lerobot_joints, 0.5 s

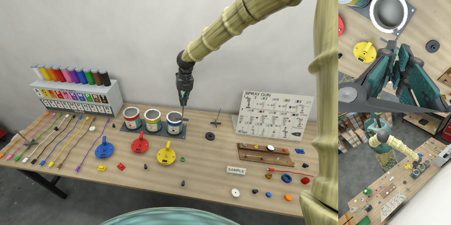R joints 135 8 24 97 -30 -47 29, 770 -81 308, -2 0 -100, 9 -100 0, 7. Torso joints 764. Base. Camera 133 -1 818, 73 0 -68, -1 -100 0
{"j1.pos": 134.5, "j2.pos": 7.5, "j3.pos": 23.7, "j4.pos": 96.9, "j5.pos": -30.1, "j6.pos": -46.9, "j7.pos": 28.9, "grip.pos": 6, "t1.pos": 764.1, "forward.pos": 0.0, "left.pos": 0.0, "turn_left.pos": 0.0}

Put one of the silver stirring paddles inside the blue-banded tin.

{"j1.pos": 127.3, "j2.pos": 3.8, "j3.pos": 25.7, "j4.pos": 84.1, "j5.pos": -29.0, "j6.pos": -51.1, "j7.pos": 27.4, "grip.pos": 0, "t1.pos": 763.9, "forward.pos": 0.1, "left.pos": 0.0, "turn_left.pos": 0.0}
